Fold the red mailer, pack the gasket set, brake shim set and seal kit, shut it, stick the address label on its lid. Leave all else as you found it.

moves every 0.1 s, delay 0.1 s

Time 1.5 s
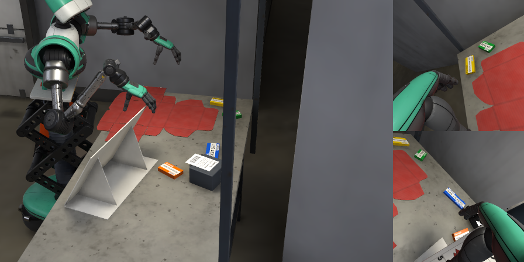C531 R447763732500600500600500506096t515488623i521606624m504606625r487607622l472604602e364774721 L470766852500600501400500495096t515512623i521394624m504394625r487393622l472396602e412745924

hold
R504490511500500502500t500506501i500494501m500494500r500494500l500496502e503483488 L501493513500501496500
R510477529500500504500t500511501i500489501m500488500r500488500l500491504e515463479 L503482532500503491500
R514470539500500505500t500512501i500488501m500488500r500488500e526452479 L504476543499504488500
R515472538500500505500t500512500i500488500m500488500r500488500e527452484 L504478542499504488500
R516476533500500505500t500512500i500489500m500488500r500488500l501495503e527454489 L503482536499504489500
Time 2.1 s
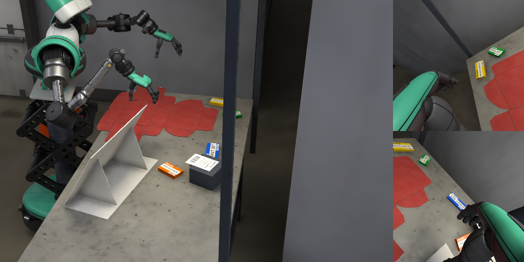C531 R451755743494600499600506506079t515500624i521593626m504594625r488594622l472596606e369762715 L472759864512599500401512499096t515512623i521394624m504394625r487393622l472396602e406744934

R519481526500500505500t500502500i500501500m500499500r500494500l501493503e527460495 L503483532500503490500
R523485521501500504500t500513500i500495500m500496500r500495500l501490502e532477505 L503483530500503491500
R526487519501500504500t500503500i500497500m500497500l500494501 L503483529500503492500
R529489521501500504500t500503500i500497500m500495500r500497500l500497500 L503484531499503491500
R538488523500500505500t500502500i500499500m500499500e548491527 L504480539499503489500
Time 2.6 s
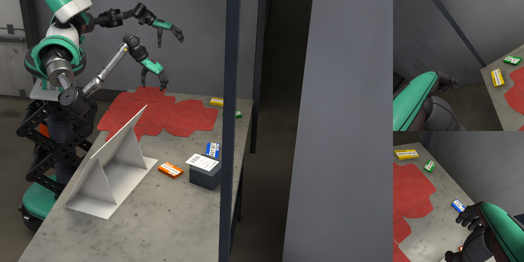C531 R461747754484599499599516505057t515512625i521584626m504585625r488584622l473586609e386747715 L474750880528596498404528505096t515512623i521394624m504394625r487393622l472396602e393742947

R547487525500500506500t501517498i500492499m500496499l500499500e547478529 L505476547499504487500
R552486526499500506500t500499500i500498500m500498500e546469533 L505473551499505485500
R548488524499500505500m500499500e540474536 L504475546499505486500
R530492515499500503500i500503500e524484525 L503484529500503491500
L501493511
